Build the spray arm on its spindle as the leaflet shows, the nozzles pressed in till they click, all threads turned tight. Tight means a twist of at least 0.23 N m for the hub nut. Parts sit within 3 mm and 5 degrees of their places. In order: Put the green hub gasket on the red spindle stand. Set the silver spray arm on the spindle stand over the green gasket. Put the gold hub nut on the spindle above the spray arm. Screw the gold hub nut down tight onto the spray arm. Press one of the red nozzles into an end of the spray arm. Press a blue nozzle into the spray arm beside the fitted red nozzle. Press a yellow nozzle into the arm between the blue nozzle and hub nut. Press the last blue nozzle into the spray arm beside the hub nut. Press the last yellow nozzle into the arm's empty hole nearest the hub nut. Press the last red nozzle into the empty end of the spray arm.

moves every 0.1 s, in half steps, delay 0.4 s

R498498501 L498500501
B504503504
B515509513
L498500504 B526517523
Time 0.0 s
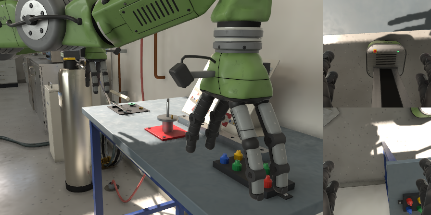C514 R525541341500600500458500591126t518426647i518574647m482574647r482426647e457494373 L444541495500600500542500409126t518574647i518426647m482426647r482574647e373506486

B531520528
B527518525
B516510514
hold
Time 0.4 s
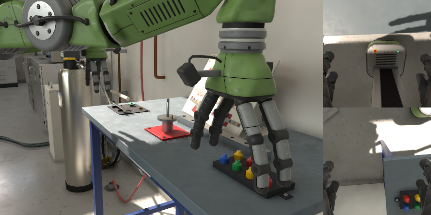C514 R529541347500600501456499590126t518426647i518574647m482574647r482426647e459494377 L444540500500600501544501410126t518574647i518426647m482426647r482574647e374506488

hold
hold
hold
hold
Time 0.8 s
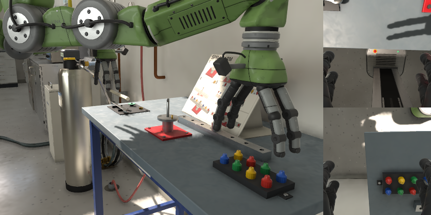C514 R542542371499600499451501587126t518426647i518574647m482574647r482426647e470494394 L448542518499600499549499413126t518574647i518426647m482426647r482574647e376506500

hold
hold
hold
hold
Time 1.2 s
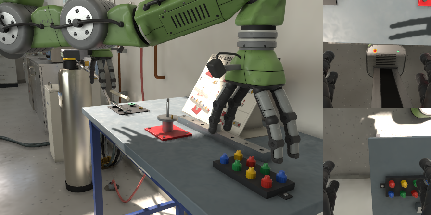C514 R539542365500600501451499587126t518426647i518574647m482574647r482426647e469494393 L446540513500600501549500413126t518574647i518426647m482426647r482574647e376506499

R472506485500494500500t500501500i500499500m500499500r500501500 L498504518500486500500t500499500i500501500m500501500r500499500
R450518479500488500500t500507500i500494500m500494500r500506500 L506512550500468500500t500493500i500507500m500507500r500493500
R428528473500480500500t500512500i500488500m500488500r500512500 L513520577500448500500t500488500i500512500m500512500r500488500
R415530465500474500500t500511500i500489500m500489500r500511500 L516524590500432500500t500489500i500511500m500511500r500489500e535518521
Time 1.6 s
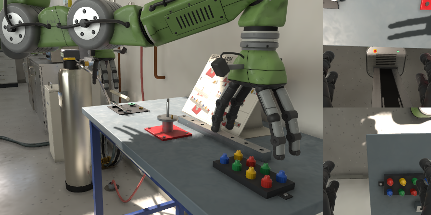C514 R541542368500600500451500587126t518426647i518574647m482574647r482426647e470494394 L447541515500600500549500413126t518574647i518426647m482426647r482574647e376506499

R415530465500476500500t500509499i500489499m500489499r500511499 L515524595502422499500t500491500i500511500m500511500r500489500e535512524
R427526467500480500500t500506500i500489500m500489500r500511500 L514522591503416498500t500494500i500511500m500511500r500489500e533506528
R444520474501484502500t500505500i500489500m500489500r500511500 L515522585503414498500t500495500i500511500m500511500r500489500e531502529
R462514481501490502500t500505500i500488500m500488500r500512500 L514522584502414499500t500495500i500511500m500511500r500489500
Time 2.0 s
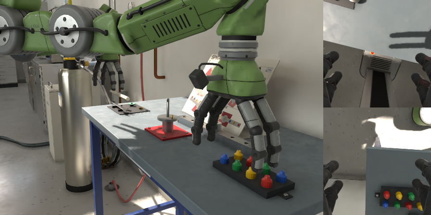C514 R529546362500600500441500581113t518436647i518565647m482565647r482435647e462497394 L449544526499600499572500431113t518565647i518435647m482435647r482565647e381508501

R481506491t500507500i500489500m500489500r500511500 L514522581502414499500t500493500i500511500m500511500r500489500
R493502497t500508500i500489500m500489500r500511500 L514522581503414498500t500492500i500511500m500511500r500489500
Rt500509500i500488500m500488500r500512500 L514520581503414498500t500492500i500512500m500512500r500488500
R497498502t500509500i500488500m500488500r500512500 L513520582502414499500t500492500i500512500m500512500r500488500
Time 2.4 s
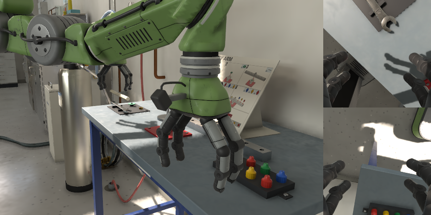C514 R515551356501600501431500572092t518444647i518552647m482552647r482448647e450501394 L453550546500600499599500486092t518556647i518448647m482448647r482552647e389509508

Rt500509500i500488500m500488500r500512500 L513520582502414499500t500491500i500510500m500510500r500490500
Rt500508500i500489500m500489500r500511500 L514520584502414499500t500491500i500505500m500505500r500495500
Rt500511500i500495500m500495500r500505500 L514522588503414500500t500490500i500504500m500504500r500496500
Rt500512500i500496500m500496500r500504500 L516526590504418499500t500497499i500506499m500506499r500494499
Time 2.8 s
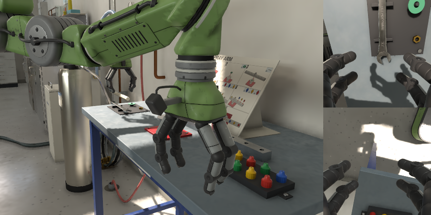C514 R514552355500600501430500572068t518454647i518538647m482538647r482462647e449502394 L457555563500600499587500549069t518547647i518461647m482461647r482539647e397513517

Rt500505500 L512532578503430498500t500486497i500523494m500523494r500477494
Rt500508498i500485496m500485496r500515496 L509538557503444498500t500496500i500500499m500500499r500500499
Rt500503500i500499500m500499500r500501500 L505538534503460498500t500490499i500509498m500509498r500491498
Rt500507499i500492498m500492498r500508498 L502532513503474498500t500502502i500488503m500488503r500512503
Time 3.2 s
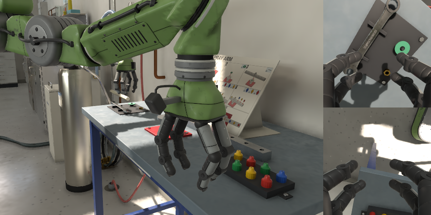C514 R514552355500600501430500572046t518466647i518527647m482527647r482473647e449502394 L460560582499600499541501591050t518535647i518469647m482469647r482531647e405515529

Rt500501501i500507502m500507502r500493502 L498518501502488499500t500502501i500492502m500492502r500508502
Ri500505501m500505501r500495501
hold
hold
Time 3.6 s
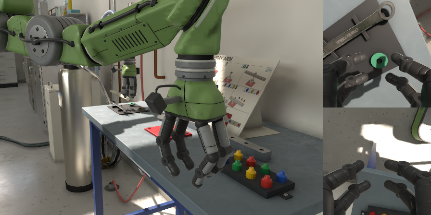C514 R514552355500600501430500572031t518474646i518520646m482520646r482480646e449502394 L462568593500600500504500600031t518527646i518479645m482479645r482521645e409514538

hold
hold
R497498500
L497498500
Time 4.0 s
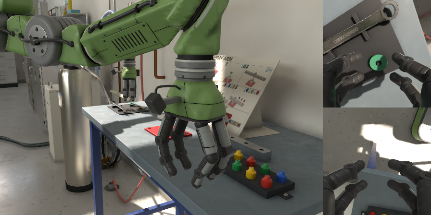C514 R514552355500600501430500572035t518475647i518525647m482525647r482475647e449502394 L462569593500600500501500600043t518530647i518470647m482470647r482530647e409515538

R496498501
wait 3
L505510504t500494500i500505500m500505500r500495500
L512522506
L508528504t500494500i500505500m500505500r500495500
L503526500t500494500i500505500m500505500r500495500
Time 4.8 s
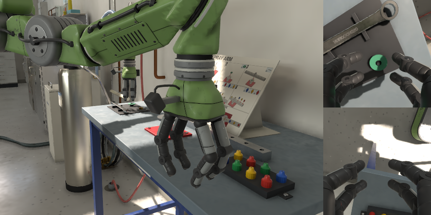C514 R513552355500600501430500572035t518475647i518525647m482525647r482475647e448502395 L462569593500600500501500600043t518530647i518470647m482470647r482530647e409515538

L499520498t500494500i500505500m500505500r500495500
L497514500t500494500i500505500m500505500r500495500
L497508500t500494500i500505500m500505500r500495500
L497504500t500494500i500505500m500505500r500495500
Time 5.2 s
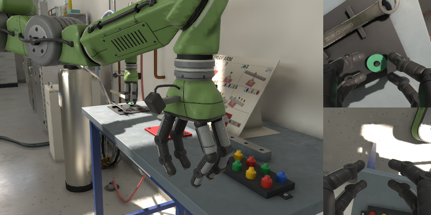C514 R514552355500600501430500572035t518475647i518525647m482525647r482475647e449502395 L464574594500600500501500600032t518524647i518475647m482475647r482525647e410515539

Lt500494500i500505500m500505500r500495500
Lt500494500i500505500m500505500r500495500
Lt500500499i500502500m500500499r500495500
Lt500497499i500503499m500503499r500498499
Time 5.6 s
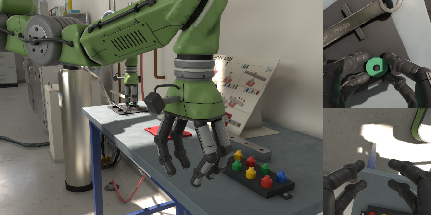C514 R513552355500600501430500572035t518475647i518525647m482525647r482475647e448502395 L464577594500600500501500600019t518516647i518481647m482481647r482519647e410515538

Lt500493497i500509497m500510497r500492497
L498498501t500488495i500515494m500516494r500487494
L498488501t500487494i500518492m500519492r500484492
L499472498m500517493r500484493
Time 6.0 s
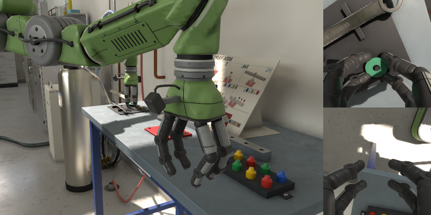C514 R513552355500600501430500572035t518475647i518525647m482525647r482475647e449502395 L464577594500600500501500600014t519513647i518483647m482482647r482515647e410515538

L500454493i500516493
L504440485t499490496
L516434457500510500500
L529436425500520500500
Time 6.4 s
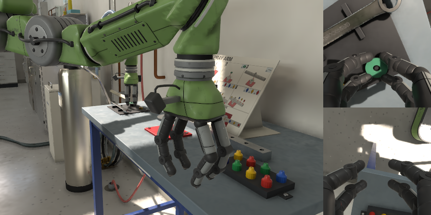C514 R514552355500600501430500572035t518475647i518525647m482525647r482475647e449502395 L464576594500600500501500600008t519510646i518486646m482485646r482514646e410515538

L541450399498528501500
L547466384498534501500
L549474380498540501500
L548474382498544501500
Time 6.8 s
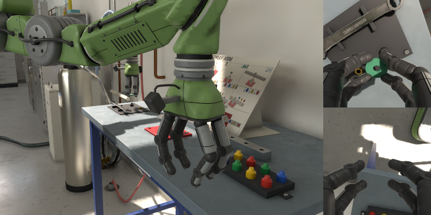C514 R513552355500600500430500572035t518475647i518525647m482525647r482475647e449502395 L467563587501600501506499600007t520510646i518486646m482485646r482514646e411514536

L548472382498546501500
L546474383498546501500
L546474383498546501500
L546474383498546501500
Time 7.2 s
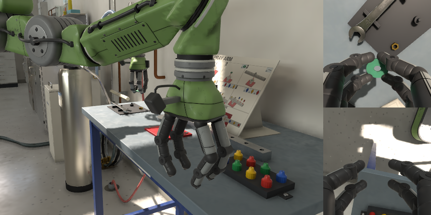C514 R514552355500600501430500572035t518475647i518525647m482525647r482475647e449502395 L477556563500600501532499595001t520506645i518489645m482486646r482515646e413514525

L548474382499544498500
L548476382499540498500
L546482383497536500500
L546490386497532500500
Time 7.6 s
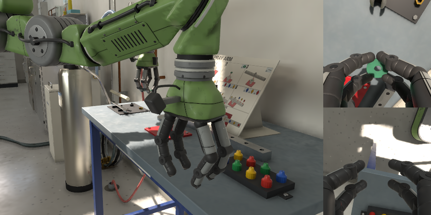C514 R514552355500600501430500572035t518475647i518525647m482525647r482475647e449502395 L488550537500600501562499578001t521506644i518489645m482486646r482515647e417511515

L542498398499524498500
L535502415499514498500
L524502438
L514502461
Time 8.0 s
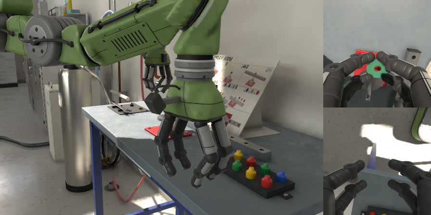C514 R514552355500600501430500572035t518475647i518525647m482525647r482475647e448502395 L498546511500600501582500557001t521506644i518489645m482486646r482516647e424507505

L504500482499500498500
hold
hold
hold
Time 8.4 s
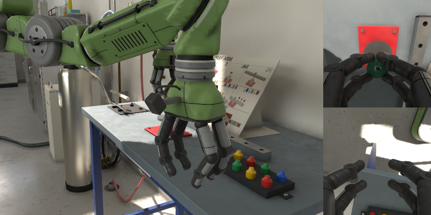C514 R514552355500600501430500572035t518475647i518525647m482525647r482475647e448502395 L506547494499600501587500549000t521506644i518489645m482486646r482516647e431504497

hold
hold
hold
L497498502
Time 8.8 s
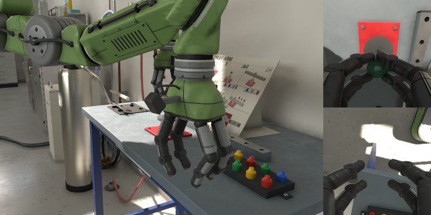C514 R514552355500600501430500572035t518475647i518525647m482525647r482475647e448502395 L506547493500600500587500549000t521506644i518489645m482486646r482516647e431504496

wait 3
L500506503
L501514504
L500516503
L497518502
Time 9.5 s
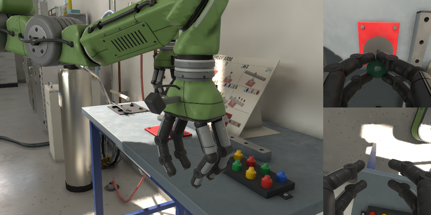C514 R514552355500600501430500572035t518475647i518525647m482525647r482475647e448502395 L506547493500600500587500549000t521506644i518489645m482486646r482516647e431504496

L496528501
L497540502
L498546501
L498548501
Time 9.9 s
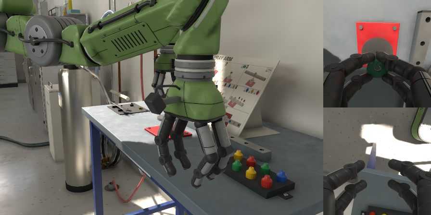C514 R514552355500600501430500572035t518475647i518525647m482525647r482475647e448502395 L507550494500600500587500549000t521506644i518489645m482486646r482516647e432505496

L497542500
L496532501
L496516501
hold
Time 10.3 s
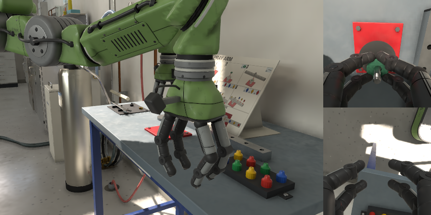C514 R514552355500600501430500572035t518475647i518525647m482525647r482475647e448502395 L507559494500600500587500549000t520506644i518489645m482486646r482516647e431509496

hold
hold
Rt500495500i500505500m500505500r500494500 Lt499498498i500509496m500512495r500486494
R498496501t500489500i500511500m500511500r500489500 L496502501t499512502i500494500m500497499r500501499
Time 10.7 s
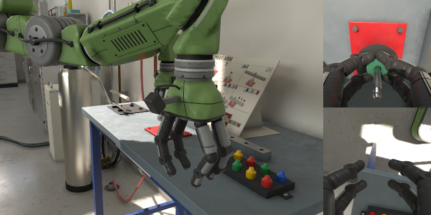C514 R513552355500600501430500572035t518475647i518525647m482525647r482475647e448502395 L507564494500600500587500549000t521505644i518489645m482486646r482515646e430511496

L496500501t499528503i500477502m500480501r500518501
Rt500494500 L497494502t499529503i500472502m500474501r500524501
L491472509t499529500i500475501m500476501r500525501
L480450520t498515499i500487500m500487500r500513500
L454450546t499505500i500496500m500496500r500504500
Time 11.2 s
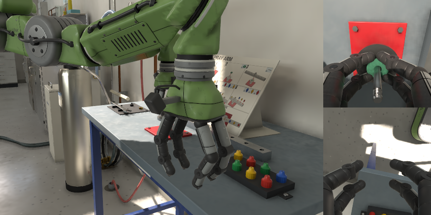C514 R514552355500600501430500572044t518470647i518529647m482529647r482470647e449502395 L507564494501600500587500549004t521508644i518488645m482486646r482516646e430511496

L430462570t499498500
R496496501 L418472584t500497500
R498496504 L414478589
R504500519499504498500 L414480589
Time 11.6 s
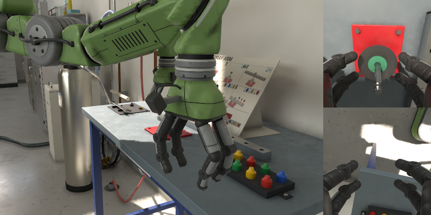C514 R514552355500600501430499572056t518464647i518536647m482536647r482464647e448502395 L505559495501600500587499549065t519542646i518460647m482460647r482540647e429511497

R509504540500510500500 L414480589
R514506564500520500500 L414480589500494503500
R519504585500528500500 L414478589500488503500
R525504603500534500500 L412478590501478502500
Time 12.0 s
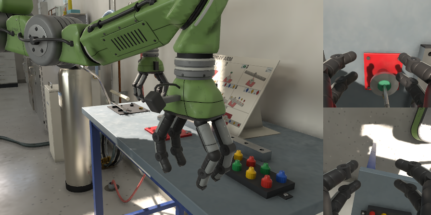C514 R514551355500600501430500572056t518464647i518536647m482536647r482464647e449501395 L489552512501600500587499549064t518540646i518460647m482460647r482540647e415514504

R529506615500542500500 L412480590501470502500
R529506619502548499500 L410482587500464503500
R529506619502550499500 L408484584501460504500
R529506619502552499500 L401490579502458503500
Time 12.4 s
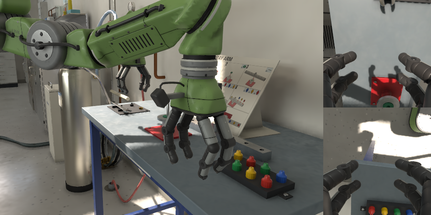C514 R517553368500600500441500581056t518464647i518536647m482536647r482464647e448504400 L471548531501600499585499552064t518540646i518460647m482460647r482540647e402512509

R531504618502556499500 L396496571501454502500
R531504618502558499500 L392500566501452502500
R531504618502558499500e534506537 L391502564501452502500
R531504618502558499500e536504540 L391502564500452503500e466474495
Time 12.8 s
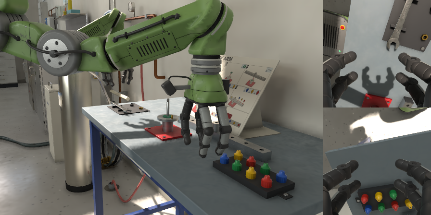C514 R524554394500600500471500596056t518464647i518536647m482536647r482464647e450508407 L452544550501600500569500572064t518540646i518460647m482460647r482540647e392510511

R531506618502558499500e540504542 L391502564500452503500e473470497
R531504618503556498500 L391502564501454502500
R531506618503556498500 L391502564501456502500
R532504620503554498500 L391500564501458502500
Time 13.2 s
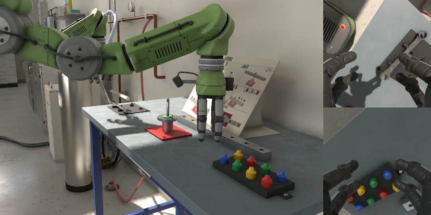C514 R531556420500600499514501599056t518464647i518536647m482536647r482464647e456511415 L430544565501600500540499592064t518540646i518460647m482460647r482540647e383510511

R531504618502550499500 L390502562501460502500
R532502615502546499500 L391502561501464502500
R530504609503542498500 L397502559501468502500
R525508593502534496500 L415510549501480502500
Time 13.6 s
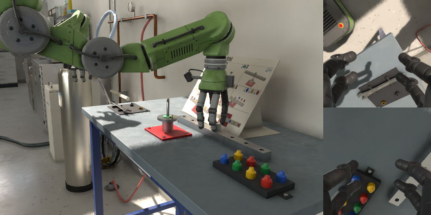C514 R538557445500600499554501584056t518464647i518536647m482536647r482464647e466511425 L407544579501600500507500600064t518540646i518460647m482460647r482540647e378506512

R519514570502524496500 L434520535501490502500
R512520541503516498500 L460526519
R505524514503510498500 L483526507
R503516500 L496514498
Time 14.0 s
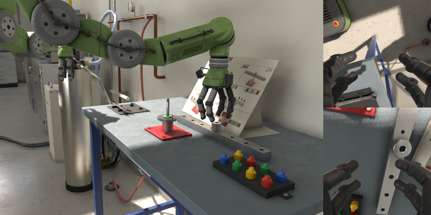C514 R545559471499600499580501560056t518464647i518536647m482536647r482464647e476506439 L385545593501600500480501598064t518540646i518460647m482460647r482540647e375506520

R501506494 L499502496
hold
hold
hold
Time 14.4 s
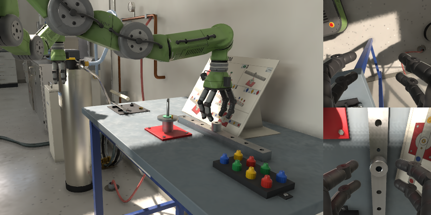C514 R548563482500600499587500549056t518464647i518536647m482536647r482464647e480502445 L376551598501600499476501597064t518540646i518460647m482460647r482540647e373509524

hold
hold
R499498496 L499498496
hold
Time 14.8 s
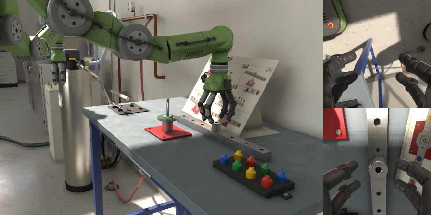C514 R548564482501600500587500549056t518464647i518536647m482536647r482464647e480502445 L376551598500600500476500597064t518540646i518460647m482460647r482540647e373510524

L499498496
hold
hold
R500516500501502502500t500505500i500495500m500495500r500505500
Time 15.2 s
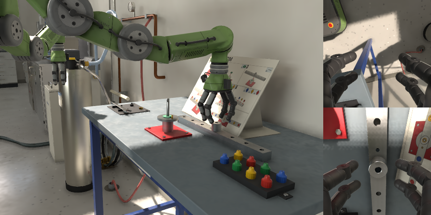C514 R548564482501600500587500549056t518464647i518536647m482536647r482464647e480502444 L376551598500600500476500597064t518540646i518460647m482460647r482540647e373510524

R501532502
R502542499t500505500i500495500m500495500r500505500
R499544498t500505500i500495500m500495500r500505500
R499538498t500506500i500495500m500495500r500505500
R499528498t500506500i500495500m500495500r500505500
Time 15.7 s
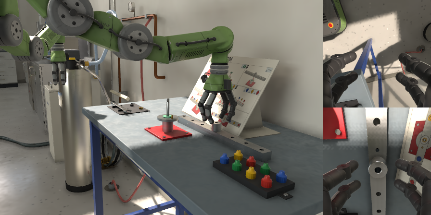C514 R548566482500600500588500548055t518465647i518535647m482535647r482465647e480502445 L376551598500600500476500597064t518540646i518460647m482460647r482540647e373510523

R498516497t500506500i500495500m500495500r500505500
R498508497t500501500i500495500m500495500r500505500
Ri500495500m500495500r500505500
Rt500502500i500499500m500499500r500501500
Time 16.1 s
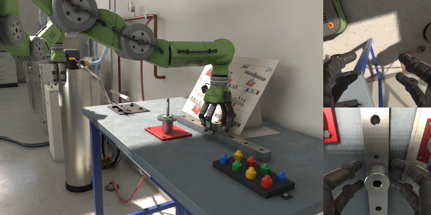C514 R549575482499600500588501548041t518472647i518529647m482529647r482471647e481502445 L376551598500600500476500597064t518540646i518460647m482460647r482540647e373510523

Rt500517494i500481493m500481493r500520493
Rt500530487i500464482m500464482r500537481
Rt500537480i500453471m500453471r500548470
R499496498r500546472
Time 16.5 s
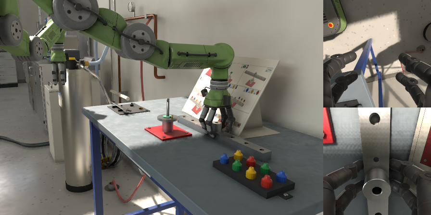C514 R549577482500600500588500548034t518474647i518524647m482524647r482475647e482502445 L376551598500600500476500597064t518540646i518460647m482460647r482540647e373510523

R499482498500500500500
R499464498t500534482
R500438497
R498412497500496500500
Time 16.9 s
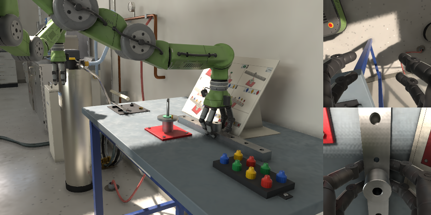C514 R548578482500600500588500548029t518478646i518523646m482523646r482478646e481502445 L376551598500600500476500597064t518540646i518460647m482460647r482540647e373510523

R496394498500476500500
R496388495500454500500
R491398484500442500500
R483410470500436500500
